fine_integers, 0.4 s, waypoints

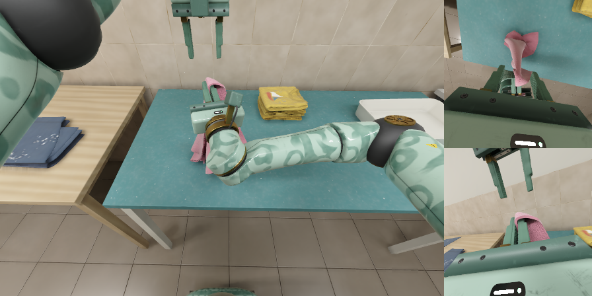R 551 34 341, 95 24 19, 25 -97 -1, 4. L 600 41 405, 0 -1 -100, 1 -100 1, 55. Base. Head 0 49. Camera 154 0 565, 66 0 -75, 0 -100 0
55068,3448,34139,-18707,-2289,-22600,374,59960,4052,40526,31338,106,45,5481,0,0,0,-8,8508

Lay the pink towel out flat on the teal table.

55095,3417,34128,-18682,-2303,-22618,512,59909,4803,40650,31296,39,106,5481,-4,9,0,-19,8513
